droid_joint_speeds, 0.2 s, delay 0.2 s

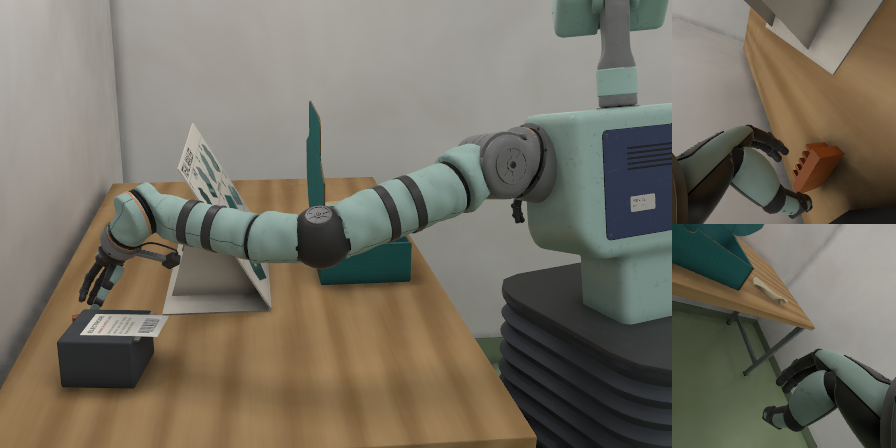R joints 47 48 -46 138 63 -115 103, 430 -115 55, 9 2 -100, 98 18 9, 28, tips 12 19 105, 18 60 105, 4 60 106. L joints -3 73 34 55 89 -64 -41, 337 829 62, -9 50 -86, -99 1 10, 54, tips 12 -6 105, 18 -73 106, 3 -73 105. Torso joints 186. Base. Camera -988 999 600, 87 -40 -30, -42 -91 0

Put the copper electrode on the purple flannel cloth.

[0.00, 0.00, 0.00, 0.00, 0.00, 0.01, 0.00, 0.65, 0.000, 0.000, 0.000, 0.000, 0.000, 0.000, 0.000, 0.000, 0.000, 0.08, -0.10, -0.08, -0.06, -0.08, 0.12, -0.09, 0.49, 0.001, -0.014, 0.000, 0.000, 0.011, 0.000, 0.000, 0.024, -0.001, 0.000, 0.000, 0.000, 0.00]
